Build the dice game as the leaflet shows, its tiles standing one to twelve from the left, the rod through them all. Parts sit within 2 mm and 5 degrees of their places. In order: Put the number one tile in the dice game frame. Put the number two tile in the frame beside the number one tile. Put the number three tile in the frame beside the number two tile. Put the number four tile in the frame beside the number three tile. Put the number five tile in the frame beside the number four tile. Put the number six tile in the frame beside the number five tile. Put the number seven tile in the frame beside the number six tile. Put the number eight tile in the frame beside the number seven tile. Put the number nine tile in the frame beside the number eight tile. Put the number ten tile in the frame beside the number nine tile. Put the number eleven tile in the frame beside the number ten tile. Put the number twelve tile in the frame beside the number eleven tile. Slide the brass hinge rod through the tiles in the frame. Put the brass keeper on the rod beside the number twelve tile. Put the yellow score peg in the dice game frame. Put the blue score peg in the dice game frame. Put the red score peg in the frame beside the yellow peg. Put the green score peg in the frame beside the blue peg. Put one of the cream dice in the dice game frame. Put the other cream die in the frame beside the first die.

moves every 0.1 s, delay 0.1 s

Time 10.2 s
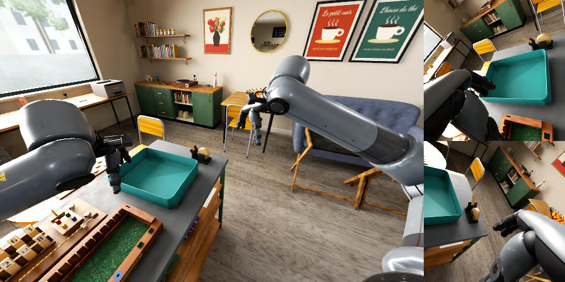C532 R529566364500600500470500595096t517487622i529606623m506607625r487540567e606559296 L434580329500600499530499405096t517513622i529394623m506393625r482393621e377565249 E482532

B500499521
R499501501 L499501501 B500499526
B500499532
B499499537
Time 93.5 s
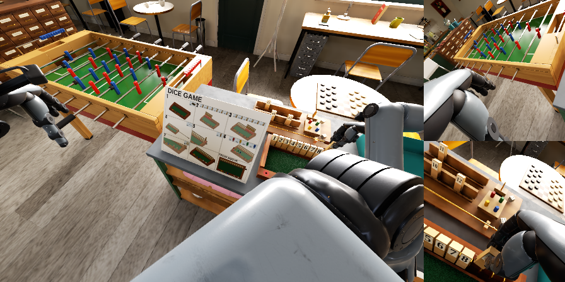C554 R624630338474594480537529588009t517534623i525560625m506559624r487542557e591606249 L407571309500600499556499417096t517513622i529394623m506393625r482393621e375556217 E466554

R500500500
R499502500501500500500
R498505499502499500500
R497506498503498501500
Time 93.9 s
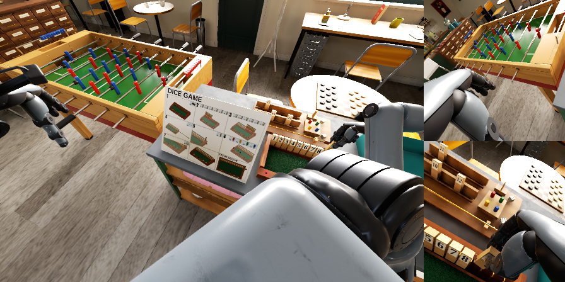C554 R623630338474595481537528589009t517534623i525560625m506559624r487542557e590606248 L407571309500600499556499417096t517513622i529394623m506393625r482393621e375556217 E466554

R498506497
R500504498
R502502498499500499500
R500500499498499496500
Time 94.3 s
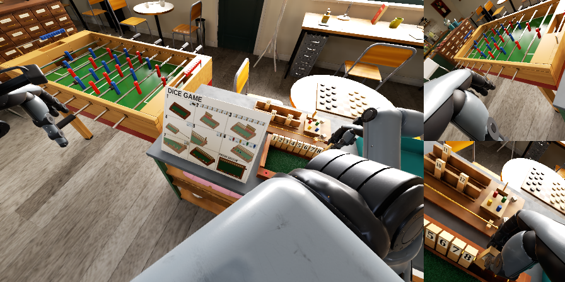C554 R623632337473595483535526590009t517534623i525560625m506559624r487542557e589607247 L407571309501600499556499417096t517513622i529394623m506393625r482393621e375556217 E466554

R497500501497497493500
R495501502496496491500
R494502501496496491500
R495504500497497493500
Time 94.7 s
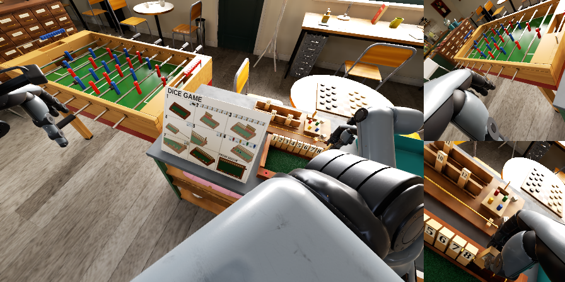C554 R622633337484596477534527590009t517534623i525560625m506559624r487542557e590606246 L407571309501600499556499417096t517513622i529394623m506393625r482393621e375556217 E466554

R496508498
R497510497
R498512496
R498511496
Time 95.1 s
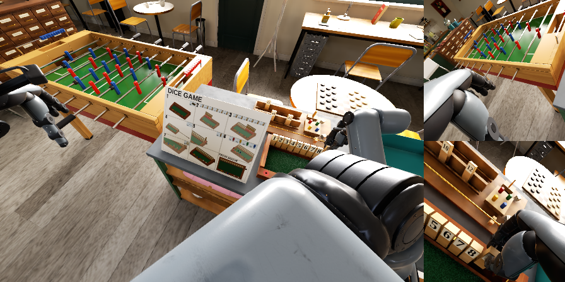C554 R620637337489596475533527590009t517534623i525560625m506559624r487542557e588607244 L407571309500600499556499417096t517513622i529394623m506393625r482393621e375556217 E466554

R499509497
R499505498
Ri499491496m500492497r500501499
hold
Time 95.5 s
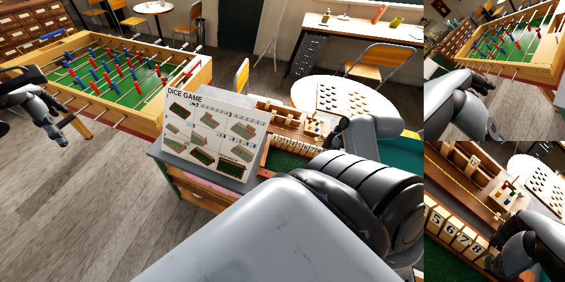C554 R620640335489596475533527590009t517534623i525560625m506559624r487542557e587607243 L407571309501600499556499417096t517513622i529394623m506393625r482393621e375556217 E466554

hold
Rt501508498i500496499m500496499
R500499500t500501500i500500501m500500499r500499501
Rt500499500i500501501m500501500
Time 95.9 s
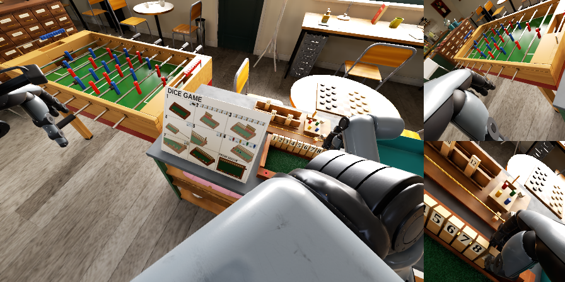C554 R620640335489596475533527590009t517534623i525559624m506559624r486543556e587607243 L407571309500600499556499417096t517513622i529394623m506393625r482393621e375556217 E466554

Rt500499500i500501500m500502500
R500499500t500498500i500502500m500502500
R500497501t500498500i500503500m500503500
R501489505t500492500i501509500m500509500r500499503
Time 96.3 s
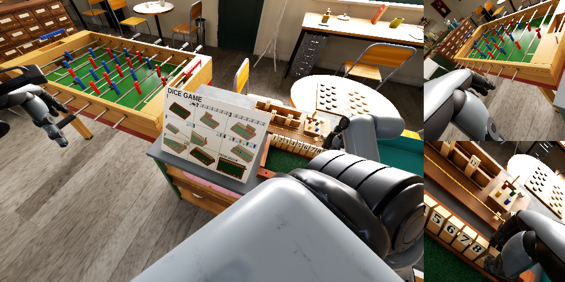C554 R620639335489596475533527590014t517531624i525562625m506562624r487542557e587607244 L407571309500600499556499417096t517513622i529394623m506393625r482393621e375556217 E466554

R500482510t500491500i501509500m500510500r500499505
R493480521r500498506
R485482533500501500500i500503500r500499506
R479489541
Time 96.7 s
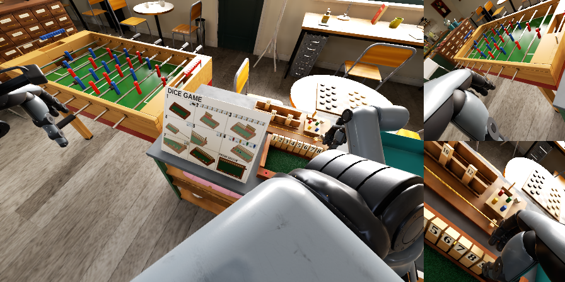C554 R618632342489596475534527590032t517522624i526571625m506572624r487540563e591606252 L407571309500600499556499417096t517513622i529394623m506393625r482393621e375556217 E466554

R476496544r500500503
R475499545499501499500
R475499545
R474500544500501500500
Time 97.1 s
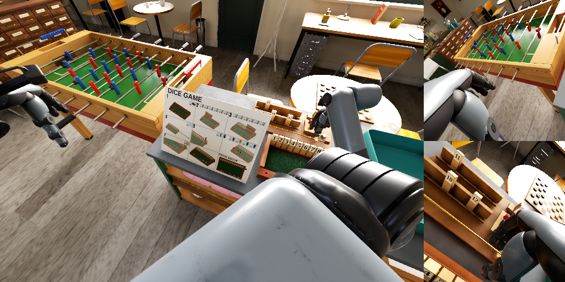C554 R608630361489596474535528589034t517522624i526572625m506572624r487540566e592606270 L407571309500600499556499417096t517513622i529394623m506393625r482393621e375556217 E466554

R474500544e497495538
R474499545
R474499544500501500500
R474500544
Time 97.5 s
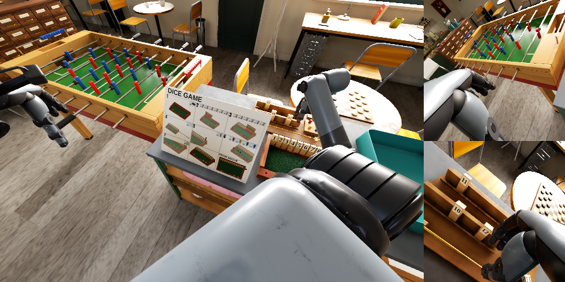C554 R596630381489596474536529589034t517522624i526572625m506572624r487540566e590603288 L407571309500600499556499417096t517513622i529394623m506393625r482393621e375556217 E466554

R474501544
R475504540501501499500
R477509534
R484515519
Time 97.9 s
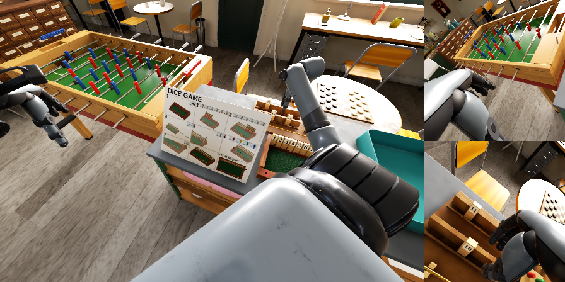C554 R587630397489596473537529588034t517522624i526572625m506572624r487540566e585600301 L407571309500600499556499417096t517513622i529394623m506393625r482393621e375556217 E466554

R492516505
R497511499
R500504498500500500500
R500501499
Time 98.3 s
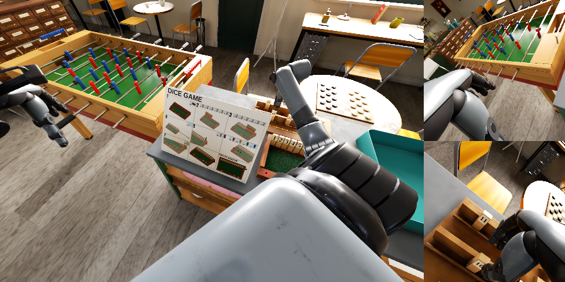C554 R582636402489596474538528588034t517522624i526572625m506572624r487540566e581601304 L407571309500600499556499417096t517513622i529394623m506393625r482393621e375556217 E466554

hold
hold
hold
R499505498t500505500i499494500m500495500
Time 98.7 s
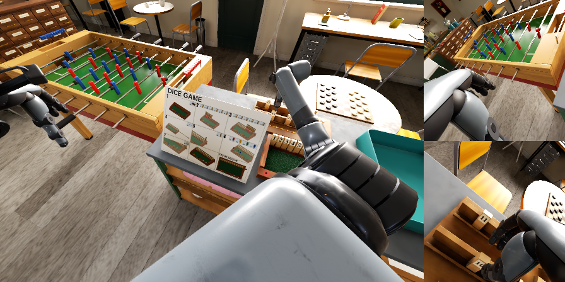C554 R582636402489596474538529588034t517522624i526572625m506572624r487540566e581601304 L407571309501600499556499417096t517513622i529394623m506393625r482393621e375556217 E466554

R498511496
R497513495t500505500i499494500m500495500
R497512495500501501500t500504500i499494500m500495500
R498510496t500504500i499494500m500495500
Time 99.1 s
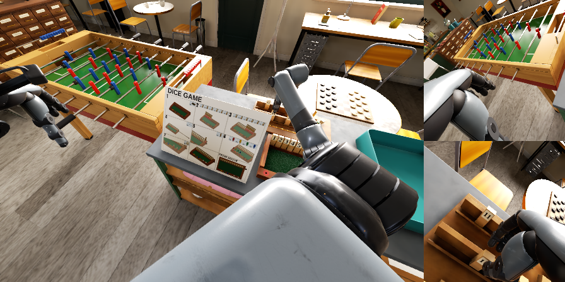C554 R581640401489596474538529588023t517527624i525565625m506567624r487540566e581603302 L407571309501600499556499417096t517513622i529394623m506393625r482393621e375556217 E466554

R499506498t500504500i499494500m500495500
Rt500504500i500495500m500495500
Rt500504500m500495500
R500500500t500501500i500497499m500500499
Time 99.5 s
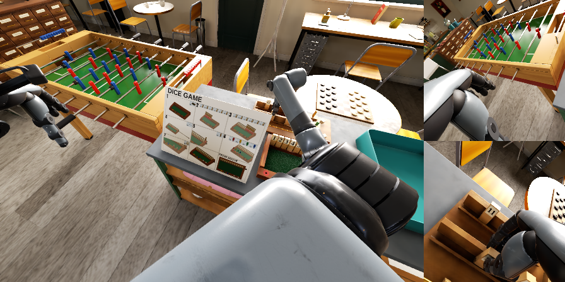C554 R581643400488596474538529588012t517531624i525559625m506560625r487540566e580603301 L407571309500600499556499417096t517513622i529394623m506393625r482393621e375556217 E466554

Rt501507498i500495498m500498499r500500499
Rt502514495i499492497m500495497r500500497
Rt502518494i499490497m500493497
Ri499490496r500500497
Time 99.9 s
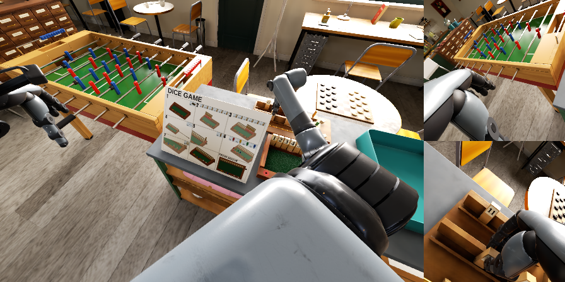C554 R581643400488596474538529588009t517533623i524558625m506559624r487540565e580603301 L407571309500600499556499417096t517513622i529394623m506393625r482393621e375556217 E466554

Ri499489496m500493497r500500497
R500498500i499489496r500500497
R502489503t502517494r500500497
R504477507
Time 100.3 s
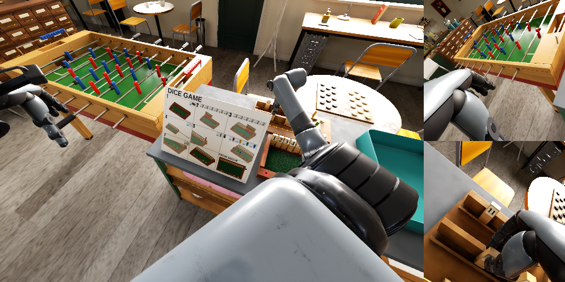C554 R581642400488596474538529588009t516533623i524558625m506559624r487540561e581603302 L407571309500600499556499417096t517513622i529394623m506393625r482393621e375556217 E466554

R508464508r500501497
R513458503
R521467485500500501500
R529482466501500503500r500501499
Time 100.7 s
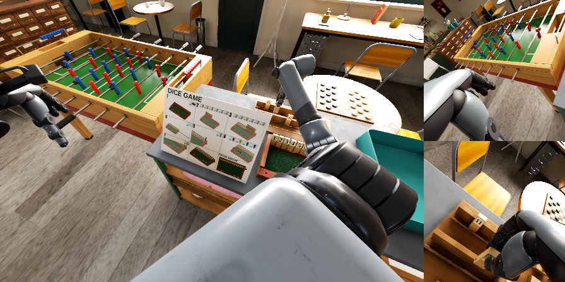C554 R585627402488596474538529588009t516533623i524558625m506559624r487541558e584598304 L407571309501600499556499417096t517513622i529394623m506393625r482393621e376556216 E466554

R532492456501501503500
R533496453501501503500e517509458
R532499452501501503500r500501499
R531499452501501503500
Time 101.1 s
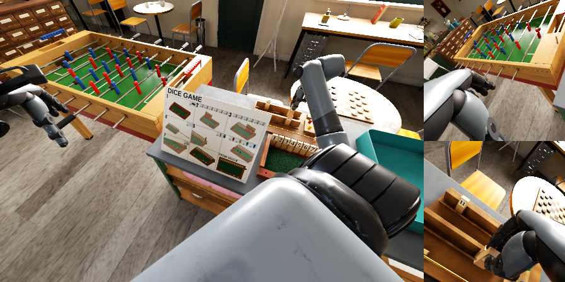C554 R599624383484596476538528588009t516533623i524558625m506559624r487542557e591603286 L407571309500600499556499417096t517513622i529394623m506393625r482393621e375556217 E466554

R531499452500501503500
R532499452500501503500
R532499452501501503500
R531498452501500503500
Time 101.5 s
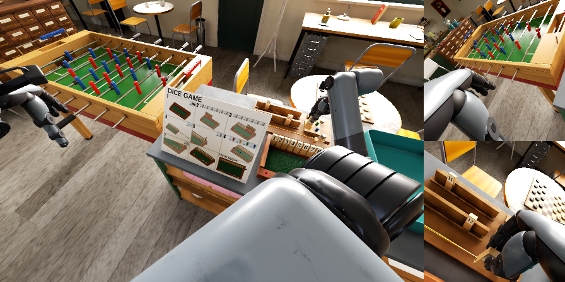C554 R612623363479595478538528588009t516533623i524558625m506559624r486543556e593606269 L407571309501600499556499417096t517513622i529394623m506393625r482393621e375556217 E466554

R531498453500500503500
R530500454500501502500
R528505457501501502500
R524511464501501502500
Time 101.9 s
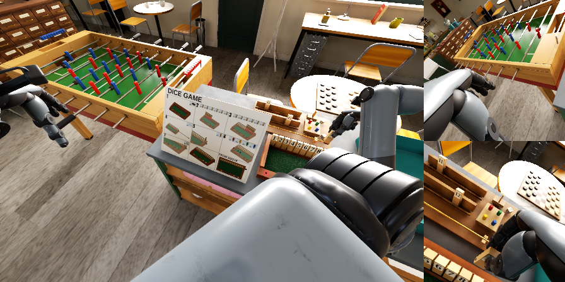C554 R624623345476595480537528588009t516533623i524558625m506559624r486543556e592606258 L407571309501600499556499417096t517513622i529394623m506393625r482393621e375556217 E466554

R513516480
R503518495499500501500
R499512501
R499504501500500500500
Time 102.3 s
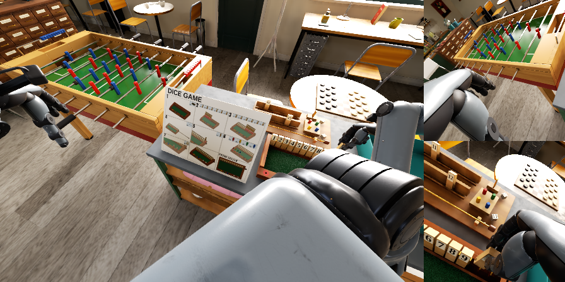C554 R630630335473594480537529588009t516533623i524558625m506559624r486543556e590607252 L407571309500600499556499417096t517513622i529394623m506393625r482393621e375556217 E466554

hold
hold
hold
hold
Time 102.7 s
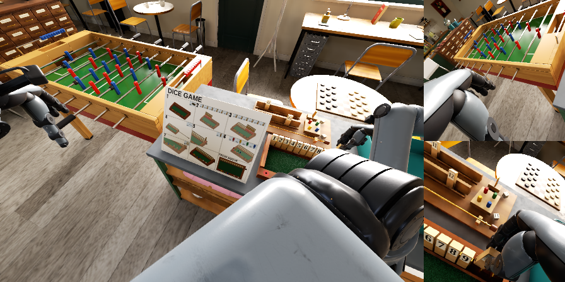C554 R630630335473594481537528588009t516533623i524558625m506559624r486543556e590607251 L407571309500600499556499417096t517513622i529394623m506393625r482393621e375556217 E466554

R498503500501502500500
R497505500501503499500t503517495m500493497
R497505499501502499500
R499505498
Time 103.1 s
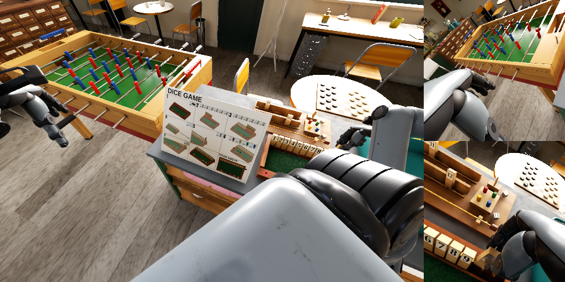C554 R629631335474595483540527588009t516533623i524558625m506559624r486543556e588609250 L407571309500600499556499417096t517513622i529394623m506393625r482393621e375556217 E466554

R501504498
R502501499499500499500
R499500500498498495500
R495500502496496491500
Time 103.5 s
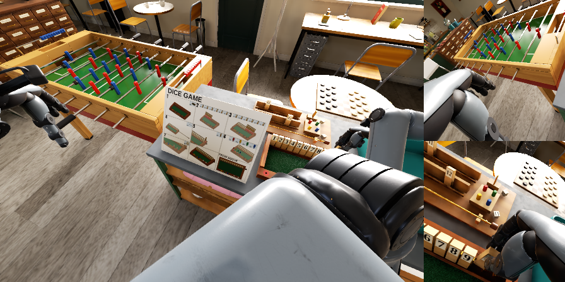C554 R629633335474595483540527587009t517533623i524558625m506559624r486543556e588609250 L407571309500600499556499417096t517513622i529394623m506393625r482393621e375556217 E466554

R493502501496496490500
R494503501497497492500
R496506499498498495500
R498509498
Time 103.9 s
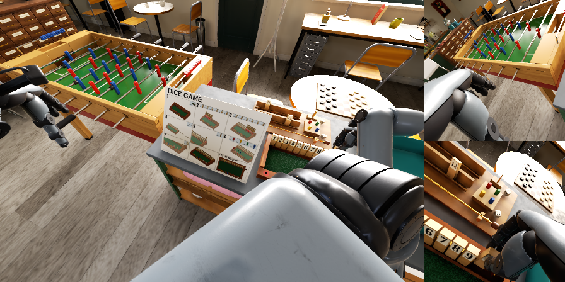C554 R628634335487596477539526588009t517533623i524558625m506559624r486543556e588608248 L407571309501600499556499417096t517513622i529394623m506393625r482393621e376556217 E466554

R498511496
R497512496
R498510496
R499507497
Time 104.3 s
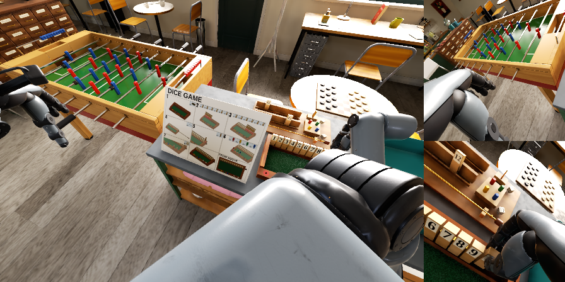C554 R626639334489596476539526588009t517533623i524558625m506559624r486543556e585610246 L407571309500600499556499417096t517513622i529394623m506393625r482393621e375556217 E466554

hold
hold
hold
Rt501508497i500494498m500496498
R500499500t500501500i500499500m500499500
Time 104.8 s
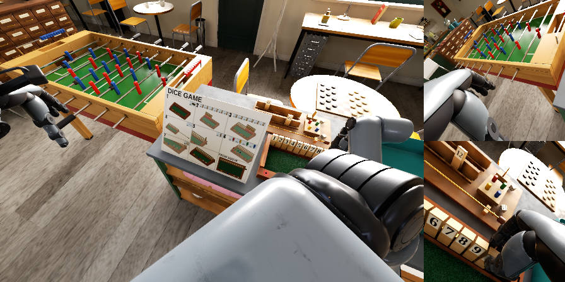C554 R626640333489596476539526588009t517533623i524558625m506559624r486543556e585610245 L407571309500600499556499417096t517513622i529394623m506393625r482393621e375556217 E466554

Rt500499500i500501500m500501500
Rt500499500i500502500m500502500
R500499501t500499500i500503500m500503500
R500497501t500498500i500503500m500503500
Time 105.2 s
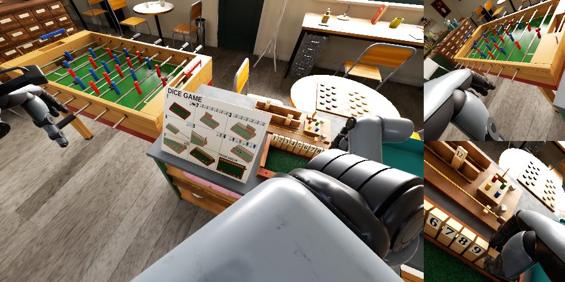C554 R626640333489596476539526588013t516530624i525560625m506561624r486543556e585610245 L407571309500600499556499417096t517513622i529394623m506393625r482393621e375556217 E466554

R500489504t500492500i501510500m500509501r500499504
R500481510500500501500t500491500i501511500m500510501r500499505
R495479522501500502500r500500506
R488483534501501502500r500499505
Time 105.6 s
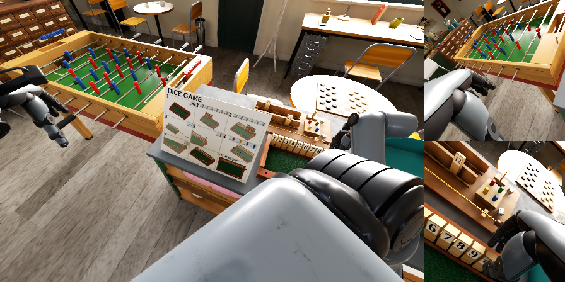C554 R626634337488596476539526588031t516523624i526570625m506570625r487542560e588609250 L407571309501600499556499417096t517513622i529394623m506393625r482393621e375556217 E466554

R483490543501501503500r500499505
R480496546501501503500
R478500547501501503500
R478500547501501503500
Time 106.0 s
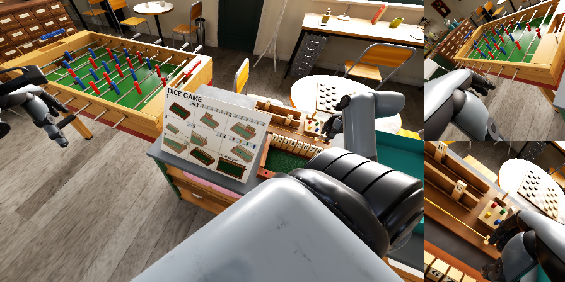C554 R618630355484596477539527588034t516521624i526572625m506572625r487541566e590608266 L407571309500600499556499417096t517513622i529394623m506393625r482393621e375556217 E466554

R478500546502501503500r500500501
R478500546502501503500
R478500546502501504500
R478500546502501504500
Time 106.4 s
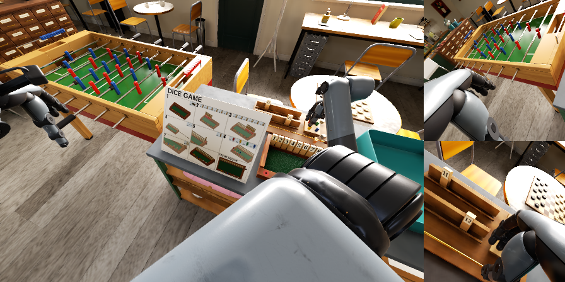C554 R608630376478595479539528588035t516521624i526572625m506572625r487541567e588607284 L407571309500600499556499417096t517513622i529394623m506393625r482393621e375556217 E466554

R478500546502501503500
R478500546502502503500
R478500546502502503500
R478500546502501503500
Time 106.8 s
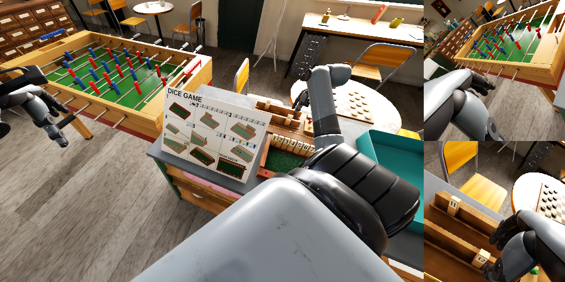C554 R600630393473595481539529588035t516521624i526572625m506572625r487541567e585603296 L407571309500600499556499417096t517513622i529394623m506393625r482393621e375556217 E466554

R478500546502501503500
R477501546502501503500
R477505542502501503500
R478510535502501503500
